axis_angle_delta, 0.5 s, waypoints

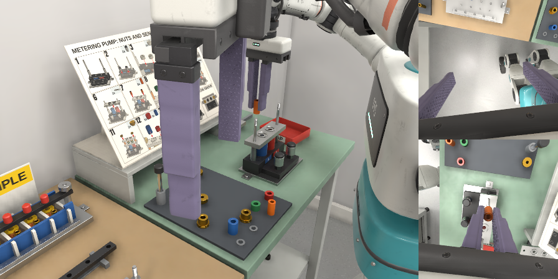R 381 -227 204, 0 0 -100, 95 -32 0, 16. L 330 320 366, 0 0 -100, 0 -100 0, 128. Base. Camera 240 609 549, 27 -84 -47, -95 -31 0

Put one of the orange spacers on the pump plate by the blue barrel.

right position: 0.1 -0.1 -1.6; gripper: 0.0
left position: 0.0 0.0 0.0
base: 0.0 0.0 0.0
